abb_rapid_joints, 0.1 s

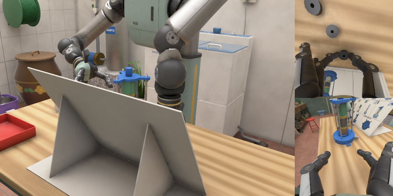R joints 35 38 -53 117 -43 -1 140, 433 93 95, 6 94 -35, 100 -6 0, 70, tips 0 -45 145, 23 101 130, 0 43 147, -23 102 129. L joints -49 126 12 92 -47 21 47, 490 522 22, 0 0 -100, -29 96 0, 21, tips 0 20 144, 23 -89 140, 0 -18 147, -23 -78 145. Torso joints 647. Camera 969 977 438, -62 -70 -35, -75 66 2
T_ROB_R: MoveAbsJ [35.2,37.7,-53.4,116.7,-42.6,-0.8,139.9], vmax, fine, tool0;
T_ROB_R: g_MoveTo 70.3;
T_ROB_R: Set_thumb [0.0,-45.1,145.1];
T_ROB_R: Set_index [23.0,101.4,130.3];
T_ROB_R: Set_middle [0.0,42.9,146.9];
T_ROB_R: Set_ring [-23.0,102.4,129.4];
T_ROB_L: MoveAbsJ [-48.6,125.7,12.3,92.2,-47.3,21.2,46.9], vmax, fine, tool0;
T_ROB_L: g_MoveTo 20.6;
T_ROB_L: Set_thumb [0.0,20.3,144.4];
T_ROB_L: Set_index [23.0,-89.2,139.9];
T_ROB_L: Set_middle [0.0,-18.0,146.5];
T_ROB_L: Set_ring [-23.0,-78.3,145.1];
Set_torso [646.8];

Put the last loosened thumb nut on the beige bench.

T_ROB_R: Set_thumb [0.0,-45.4,145.0];
T_ROB_R: Set_index [23.0,102.9,128.8];
T_ROB_R: Set_middle [0.0,43.2,146.9];
T_ROB_R: Set_ring [-23.0,102.5,129.6];
T_ROB_L: MoveAbsJ [-49.3,125.6,12.4,91.9,-46.9,21.0,46.9], vmax, fine, tool0;
T_ROB_L: g_MoveTo 21.3;
T_ROB_L: Set_thumb [0.0,21.3,144.4];
T_ROB_L: Set_index [23.0,-89.9,139.6];
T_ROB_L: Set_middle [0.0,-18.8,146.4];
T_ROB_L: Set_ring [-23.0,-78.6,145.0];
